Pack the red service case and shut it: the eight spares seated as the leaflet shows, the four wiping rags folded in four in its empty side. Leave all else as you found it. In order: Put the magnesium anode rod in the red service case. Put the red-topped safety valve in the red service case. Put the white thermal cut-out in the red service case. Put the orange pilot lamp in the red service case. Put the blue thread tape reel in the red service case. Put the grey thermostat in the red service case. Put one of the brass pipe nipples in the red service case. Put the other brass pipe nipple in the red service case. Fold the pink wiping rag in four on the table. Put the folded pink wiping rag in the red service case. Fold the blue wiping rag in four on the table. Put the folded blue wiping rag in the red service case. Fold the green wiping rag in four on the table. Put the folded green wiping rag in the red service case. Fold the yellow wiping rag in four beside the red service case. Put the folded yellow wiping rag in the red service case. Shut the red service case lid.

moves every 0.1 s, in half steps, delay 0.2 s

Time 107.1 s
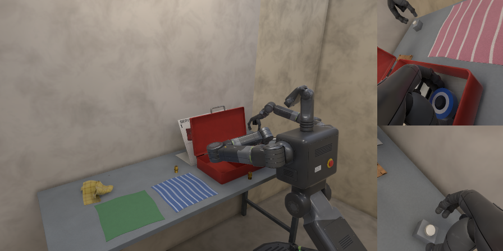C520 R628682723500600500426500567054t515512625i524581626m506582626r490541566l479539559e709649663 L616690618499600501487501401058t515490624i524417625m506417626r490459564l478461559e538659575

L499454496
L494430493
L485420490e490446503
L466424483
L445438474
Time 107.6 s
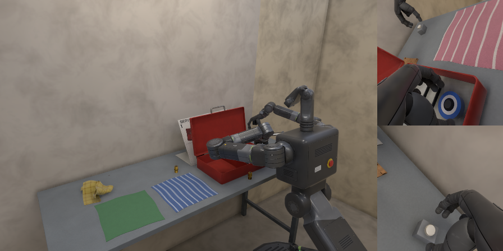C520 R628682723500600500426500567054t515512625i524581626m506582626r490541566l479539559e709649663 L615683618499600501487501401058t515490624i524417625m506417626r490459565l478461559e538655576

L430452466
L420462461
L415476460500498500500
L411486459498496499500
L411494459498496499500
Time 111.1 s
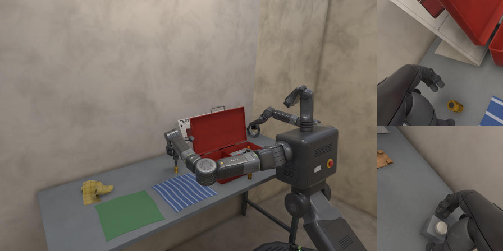C520 R627692723500600500424500564054t515512625i524581626m506582626r490541566l479539559e709654662 L481680591500600499507499400058t515490624i524417625m506417626r490459565l478461559e519649503

hold
hold
L504496501
hold
L504496501
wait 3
Rt500507500i500495500m500494500 Lt500494500i500505500m500505500
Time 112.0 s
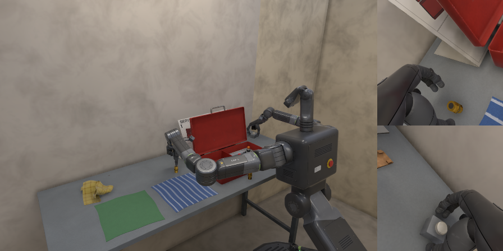C520 R627693723500600500424500564054t515512625i524581626m506582626r490541566l479539559e708654662 L481680591500600499507499400058t515490624i524417625m506417626r490459565l478461559e519649503

Lt500490500
Ri500495500m500494500 Lt500495500i500505500m500505500
Rt500505500i500494500m500494500 Lt500496500i500505500m500505500
Rt500504500i500494500m500494500 Lt500501500i500502500m500502500
Rt500504500i500494500m500494500 Lt500495499i500502499m500502499
Rt500505500i500494500m500494500 Lt500499500i500502500m500503500
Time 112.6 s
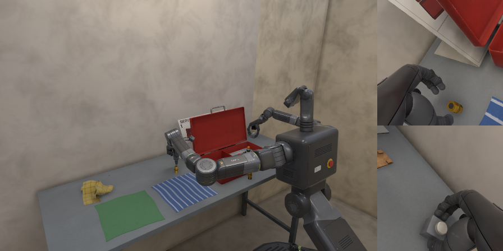C520 R627692723500600500424500564040t515519625i524575626m506574626r490541566l479539559e708654662 L481680591500600499507499400045t515483625i524423625m506423626r490459565l478461559e519649503

Rt500505500i500494500m500494500 Lt500497500m500502500
Rt500502499i500498499m500498499 Lt501492499i499505500m500505499r500500498l501500499
Rt501509498i499496499m500496498 Lt500499500i500501500m500501500r500500501l501500500
Rt501516496i499494498m500494497r500500497l501501498 Ll500500501
Rt502520495i499491498m500491497 Ll500500501
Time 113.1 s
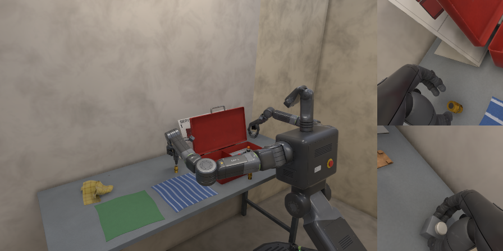C520 R627692723500600500424500564031t515522625i524568626m506568626r490541566l479539559e708654662 L481680591500600499507499400033t515476624i523428625m506428625r490459565l479461559e519649503

Rr500500497l501501497 Lm500499500
Rr500500497 Lt500501500
Ri498491498l500500498
Rr500500497l500500498
hold
Rr500501497l500501498
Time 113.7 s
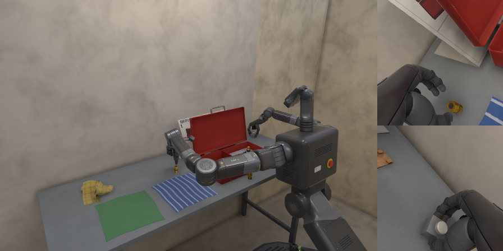C520 R627693723500600500424500564029t515524624i524568626m507568625r490541561l479540555e708654662 L481680591500600499507499400038t515479624i524427625m506427625r490459566l479461560e519649503

hold
R501488498r500501498l500501498
R501468498
R503448489r499501498l500501498
R507436475e515472500
R510436455e528474496
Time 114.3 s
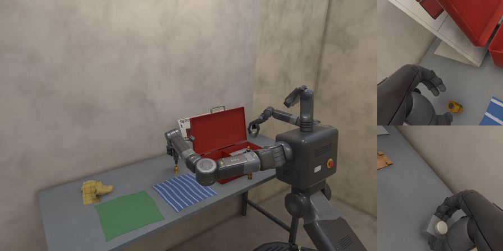C520 R627690723500600500423500564029t515524624i524568626m507568625r490542557l478541552e708653662 L481680591500600499507499400038t515480624i524427625m506427625r490459566l479461560e519649503

R512440440e534476494
R511450430e535482492
R512456426498502501500
R509464422
R505474417498504501500
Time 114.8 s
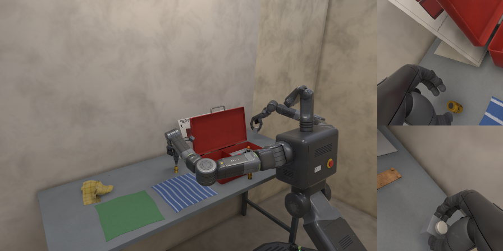C520 R629677714500600501424500564029t515524624i524568626m507568625r490542556l478542551e715647661 L481680591500600499507499400038t515480624i524427625m506427625r490459566l479461560e519649503

R500482415500506500500
R500488415500508500500
R500490415500508500500
R499490411498508501500
R500490413498508501500
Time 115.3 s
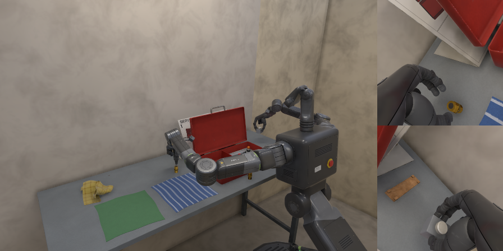C520 R629671692500600501426499568029t515524624i524568626m507568625r490542556l478542551e721645659 L481680591500600499507499400038t515480624i524427625m506427625r490459566l479461560e519649503

R500490413498508501500e497488503
R500488413500508500500
R498490413500506500500
R489490414500508500500
R480494418498510499500
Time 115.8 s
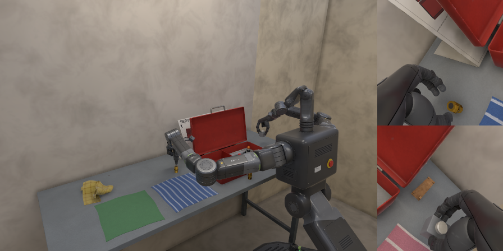C520 R629669670500600500432499573029t515524624i524568626m507568625r490542556l478542551e722643659 L481680591500600499507499400038t515480624i524427625m506427625r490459566l479461560e519649503

R467498424498512499500
R457502429498512501500
R449504432500512500500e401486516
R447502432500512500500e396468509
R450506435500514500500e403454503
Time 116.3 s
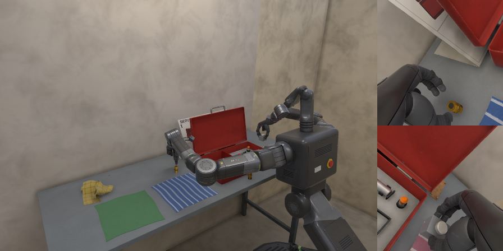C520 R622668650500600500438500579029t515524624i524568626m507568625r490542556l478542551e707642664 L481680591500600499507499400038t515480624i524427625m506427625r490459566l479461560e519649503

R454516441500514500500e414448498
R459532452501510502500e429454492
R467550464e446482493
R477556478e462512497
R486550487498500501500e475526499
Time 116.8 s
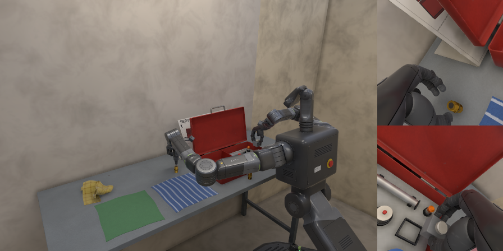C520 R609672635500600500447499585029t515524624i524568626m507568625r490542556l478542551e684632664 L481680591500600499507499400038t515480624i524427625m506427625r490459566l479461560e519649503

R494532495
R499514498
hold
hold
Rt501518496i500491498m499491497r500501500
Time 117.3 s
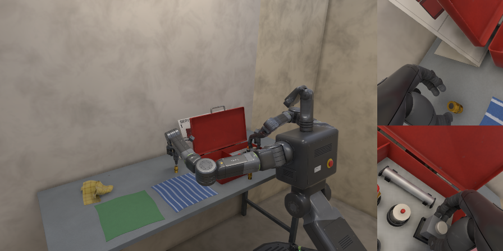C520 R606682632500600500448500585029t515524624i524568626m507568625r490542556l478542551e679635664 L481680591500600499507499400038t515480624i524427625m506427625r490459566l479461560e519649503

hold
hold
R502500499502498499500
R502504499502494501500
R502506499502494501500
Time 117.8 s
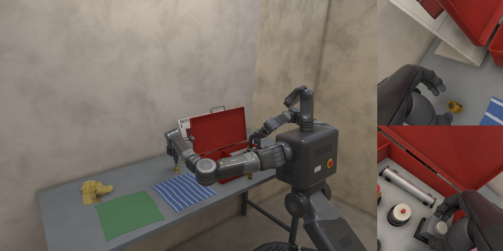C520 R605682632499600500448500585029t515524624i525567626m506568626r490543556l478542551e679635664 L481680591500600499507499400038t515480624i524427625m506427625r490459566l479461560e519649503

R504506501502496499500
R504506501502498499500
R502506499
R502504499
R502504499
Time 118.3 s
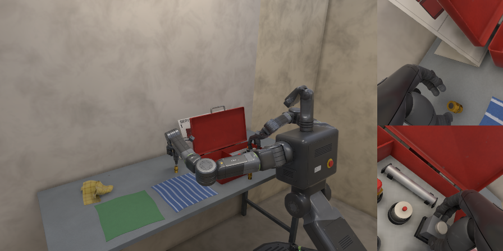C520 R606684632499600502444498583029t515524624i525567626m506568626r490543556l478542551e679636664 L481680591500600499507499400038t515480624i524427625m506427625r490459566l479461560e519649503

R502504499
R504506499
R502506499
R502506499
R502506499
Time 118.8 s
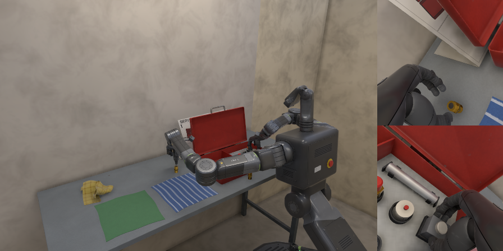C520 R605686632499600502445498583029t515524624i525567626m506568626r490543556l478542551e679637664 L481680591500600499507499400038t515480624i524427625m506427625r490459566l479461560e519649503

R504504499
R504502499
hold
hold
Rt501509498i499495499m500495499
Rt500499500i500499500m500499500
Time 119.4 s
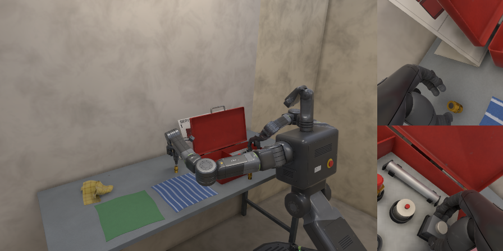C520 R605687632499600502445498583029t515524624i525568626m506568626r490543556l478542551e679638664 L481680591500600499507499400038t515480624i524427625m506427625r490459566l479461560e519649503

Ri500501500m500501500
Rt500499500i500502500m500502500
Rt500499500i500503500m500502500
R502500499t500497500i500503500m500503500
Rt500495500i500506500m500505500r500498503l501498502
Rt500497500i499504500r500497504l501498503
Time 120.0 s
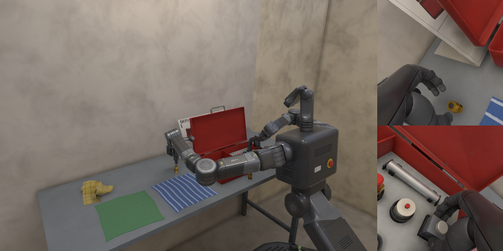C520 R606688632499600502445498583034t515522625i525570626m506570626r490543556l478542551e679638664 L481680591500600499507499400038t515480624i524427625m506427625r490459566l479461560e519649503

Rt500499500r500500505l501498506
Rm500501499r500500503
Rt501501500r500500502l500499503
Rr500500502l500500502
Rr500500502l500500502
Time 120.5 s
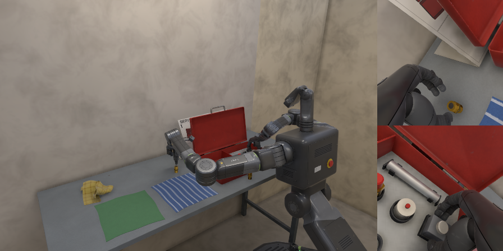C520 R605688632499600502445498583042t514518625i524575626m506575626r490541561l479539556e679638664 L481680591500600499507499400038t515480624i524427625m506427625r490459566l479461560e519649503

Rr500500502
Rr500500502
R504494499t500502500i500498499m500498500r500499502l501500501
R504478499t500505499i500496499
R502458499t500501500i500499500
R502440499
R501432496500498500500e499458498
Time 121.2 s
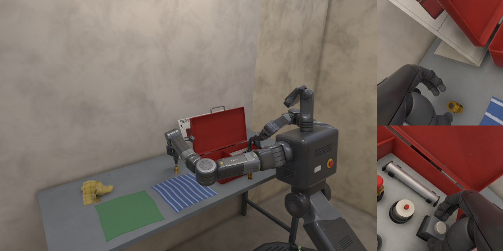C520 R605686632499600502444498583038t515521624i524573625m506574625r490540565l479539559e679638664 L481680591500600499507499400038t515480624i524427625m506427625r490459566l479461560e519649503

R499442490500486500500e506462498
R496458487500474500500
R496474485500466500500
R495482483498464501500
R494488481498462501500
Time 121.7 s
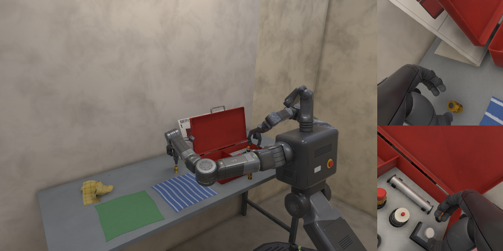C520 R605673630499600502435498576038t515520624i524573626m506573625r490540566l479539560e680630663 L481680591500600499507499400038t515480624i524427625m506427625r490459566l479461560e519649503

R494488479498462501500
R494488479500464500500
R494486479499464498500
R494486479499464498500
R494488479498464501500
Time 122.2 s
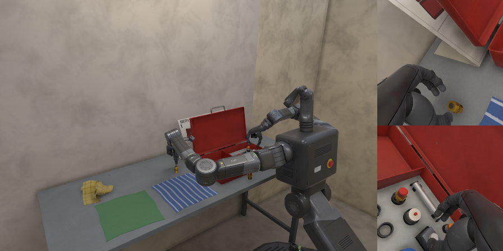C520 R602670626499600501415499552038t515520624i524573626m506573625r490540566l479539560e684630664 L481680591500600499507499400038t515480624i524427625m506427625r490459566l479461560e519649503

R492490473498462501500e502502499
R490494467498462501500e496500499
R487496462500464500500
R486500458500464500500
R485500454500464500500
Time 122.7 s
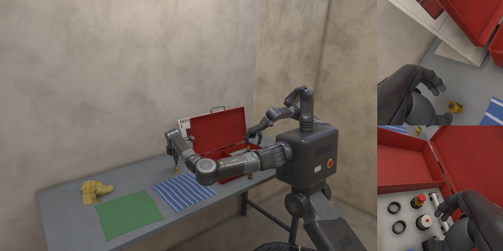C520 R600668619500600500403500522038t515520624i524573626m506573625r490540566l479539560e685631664 L481680591500600499507499400038t515480624i524427625m506427625r490459566l479461560e519649503

R485500454498464501500
R487500454498464501500
R487500456500464500500
R485500454501462502500
R485500454501462502500
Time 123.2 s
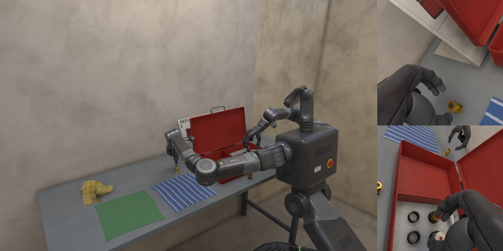C520 R596668609500600500400500495038t515520624i524573626m506573625r490540566l479539560e678633663 L481680591500600499507499400038t515480624i524427625m506427625r490459566l479461560e519649503

R485500454498464501500
R487500454498464501500
R487500454500464500500
R487502454500464500500
R487504448500464500500
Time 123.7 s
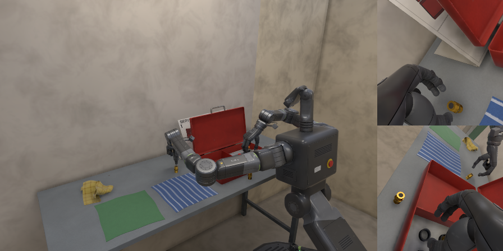C520 R591668597500600500408500460038t515520624i524573626m506573625r490540566l479539560e669635661 L481680591500600499507499400038t515480624i524427625m506427625r490459566l479461560e519649503

R487508441500464500500
R489514432500464500500
R491518428500464500500e442512471
R494524429498466501500e445514470
R496530435499470502500
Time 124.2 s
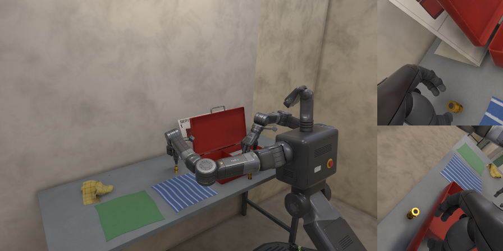C520 R587670584500600500423500436038t515520624i524573626m506573625r490540566l479539560e657638657 L481680591500600499507499400038t515480624i524427625m506427625r490459566l479461560e519649503

R497534455498480501500
R501530475500492500500
R502518491
hold
L504496499
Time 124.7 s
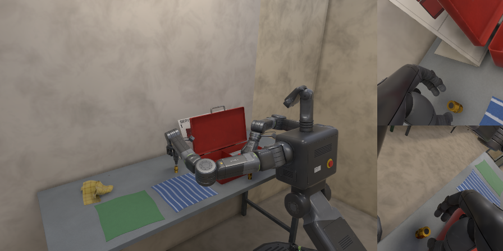C520 R586678571501600500438500421038t515520624i524573626m506573625r490540566l479539560e647643651 L481680591500600499507499400038t515480624i524427625m506427625r490459566l479461560e519649503

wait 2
R502504499 L502502499
R502510499 L502510499
R504518501 L502516499
R504522501501500502500 L502520499502498499500
R504524501 L502520499
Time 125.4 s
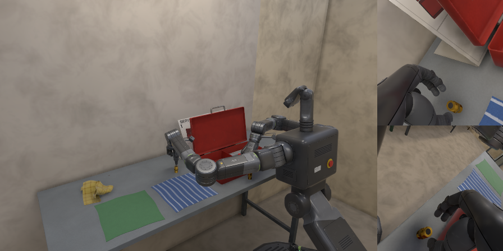C520 R586680570500600500438500422038t515520624i524573626m506573625r490540566l479539560e647644651 L481681591500600499507499400038t515480624i524427625m506427625r490459566l479461560e519649503

R504524499 L503524497
R502524499 L502522499
R502524499 L502522499
R502520501 L502516499
R504512501 L502512499
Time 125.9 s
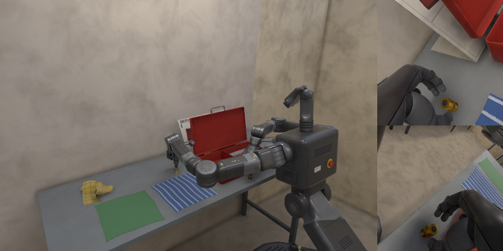C520 R586686571500600500438500422038t515520624i524573626m506573625r490540566l479539560e648648651 L481687591501600500508500400038t515480624i524427625m506427625r490459566l479461560e520650501

hold
R504500499
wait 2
R502498499t500505500i500494500m500496500 L504498499t500495500i500505500m500505500
hold
Rt500505500i500494500m500495500 Li500505500m500505500
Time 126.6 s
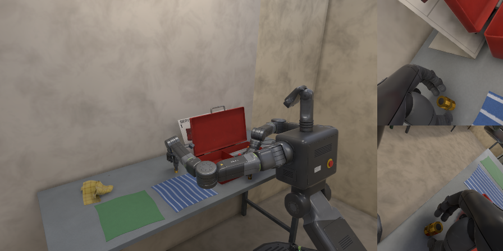C520 R586689571500600500438500422038t515520624i524573626m506573625r490540566l479539560e648650651 L481690591500600500508500400038t515480624i524427625m506427625r490459566l479461560e520651501

Rt500505500i500494500m500495500 L502496499t500496500i500505500m500505500
Rt500504500i500494500 Lt500496500i500505500m500505500
Rt500505500i500494500m500495500 Lt500496500i500505500m500505500
Rt500505500i500494500m500495500 Lt500496500i500505500m500505500
Rt500505500i500493500m500495500 Lt500496500i500505500m500505500
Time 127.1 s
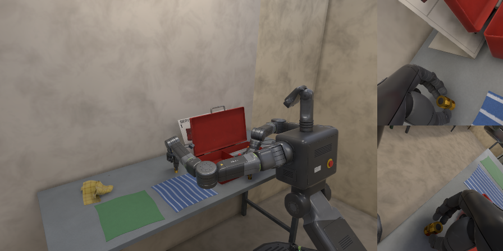C520 R586689571500600500438500422024t515527625i524565626m506567625r490540566l479539560e648650651 L481690591500600500508500400025t515474624i524434625m506434625r490459566l479461560e520651501

Rt499500500i500498499m500495500 Lt500496500i500505500m500505500
Rt500500499m500495500 Lt500501500i500506500m500500499
Rt501506499i499495499m500499500 Lt500496499i499502499m500502499
Rt501512497i499493499m500499499r500500498l500500498 Lt501490497i499503498m500504498r500500498l500500498
Rt501515496i499492498m500498498r500500497 Lt501487496m500505498r500500497l501500497
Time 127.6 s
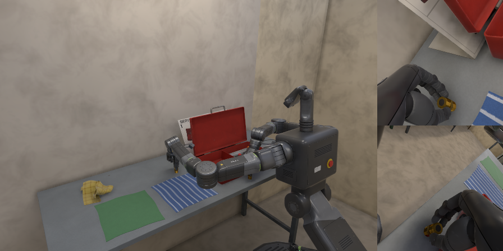C520 R586689571500600500438500422016t515529625i524559626m506560625r490540566l479539560e648650651 L481690591500600500508500400015t515470625i524441626m506440626r490459566l479461560e520651501

Rt501513497m500496498l501500497 Lt501489497i499504499
Rr500500497 Lr500500497l501499497
Rt503513497i498492498m499495498r500500497l501501497 Li499506499m499506498r500500497
Li499506498l500500498
Rr500500497l500500498 Lt500490497r500500497l500500498
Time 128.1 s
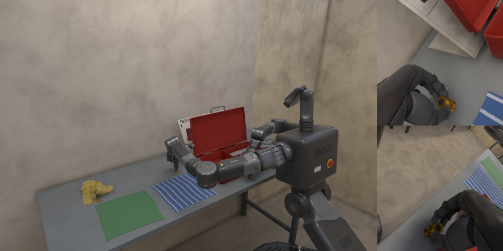C520 R586689571500600500438500422013t514531625i525558626m507560625r490540562l479539557e648650651 L481690591500600500508500400014t515469624i524440626m507440625r490459563l479461556e520651501

R502500499l500500498 Lt500489497l500500498
R502498499t503513496r500501497l500500498 Li499505498r500499497l500499498
R502484499i498492497l500501498 Lr500499497l500499498
R502466499t503515495i497491496m500494497
R500446500r500501499l500501499
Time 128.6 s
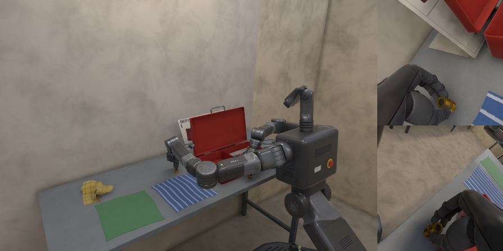C520 R586689571500600500438500422013t514531625i525558627m506560625r490540559l479540553e648650651 L481690591500600500508500400013t515469624i524441625m506440625r490459559l479460553e520651501

R501436502l500501499 Lr499499499l500499499
R503430503t503516495i498489496r499501499
R506432507r499501499
R509442516500504500500r499501499
R512454528500508500500r500501499e517468510
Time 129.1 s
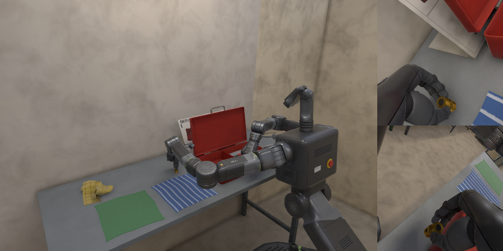C520 R586679571500600500438500422013t515532624i524558626m506560625r490541557l478541551e647643651 L481690591500600500508500400013t515469624i524441625m506440625r490458556l478459551e520651501

R517470543500514500500
R520484555499520498500
R522494562498524499500
R522498562498526501500
R520498563498526501500
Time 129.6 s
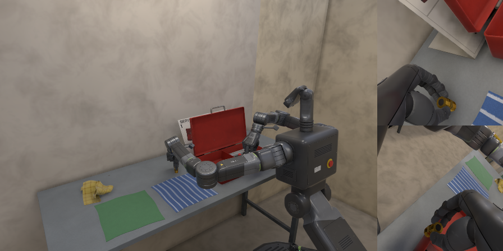C520 R588668578500600500433500426012t515532624i525558626m506560625r490543556l478541551e654637655 L481690591500600500508500400013t515469624i524441625m506440625r490458556l478458551e520651501

R520498563498524499500
R523500564498524499500
R523504564498524499500
R522510560500518500500
R520520555500512500500
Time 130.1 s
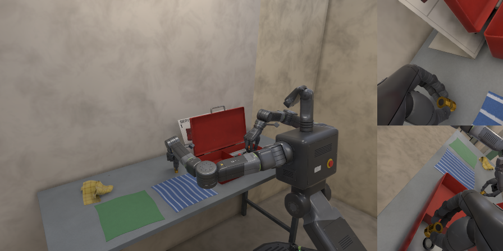C520 R593668595500600497417499444012t515532624i525558626m506560625r490543556l478541551e669639662 L481690591500600500508500400013t515469624i524441625m506440625r490458556l478458551e520651501

R516536541
R512546528e530526504
R506544515
R504532505
R502518499
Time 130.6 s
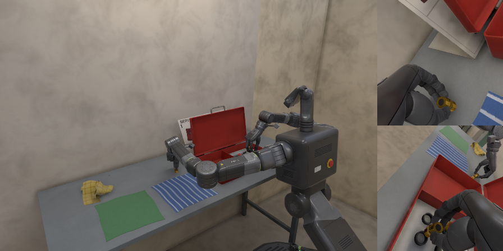C520 R597674607500600496412498452012t515532624i525558626m506560625r490543556l478541551e681644664 L481690591500600500508500400013t515469624i524441625m506440625r490458556l478458551e520651501

R504506499
hold
hold
hold
hold
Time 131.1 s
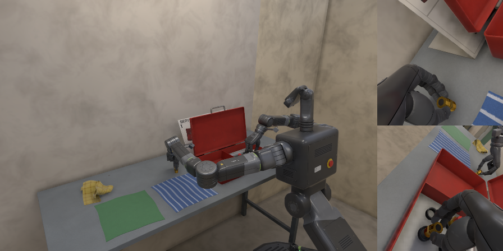C520 R597679608500600497412499452012t515532624i525558626m506560625r490543556l478541551e682646664 L481690591500600500508500400013t515469624i524441625m506440625r490458556l478458551e520651501

hold
R502500499 Lt499490497m500506497r500499499
R502502501
R504504501499500502500
R504506501
R504506499
R502506499 Lt500488497
R502506499
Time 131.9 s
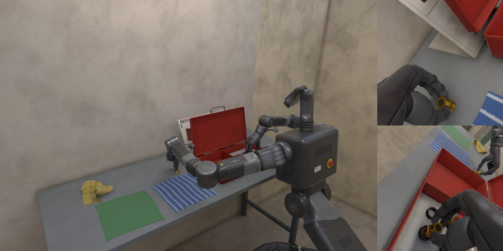C520 R598680608499600496412497452012t515532624i525558626m506560625r490543556l478541551e683648664 L481690591500600500508500400013t514469624i523441625m506440625r490457556l478458551e520651501

R502506499
R504508499 Lm500507497
R502508499 Lt500487496
R502506499
R502506499 Li499506498
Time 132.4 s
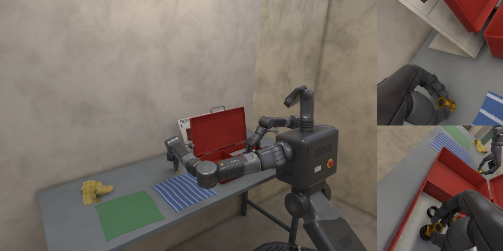C520 R598682608499600496412497452012t515532624i525558626m506560625r490543556l478541551e683649664 L481690591500600500508500400013t514469624i523441625m506440625r490457556l478458551e520651501

R502504499
R502504499 Lt501486496
R502502501
hold
R502498499
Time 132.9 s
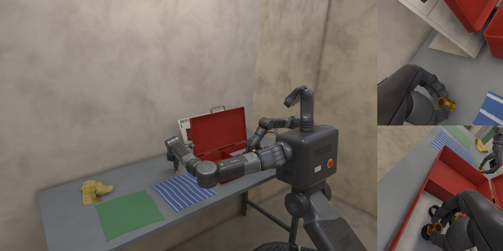C520 R597684608499600496412497452012t515532624i525558626m506560625r490543556l478541551e683650664 L481690591500600500508500400013t515469624i524441625m506440625r490457556l478458551e520651501

hold
hold
hold
hold
hold
Rt501508498i498494498m500497499
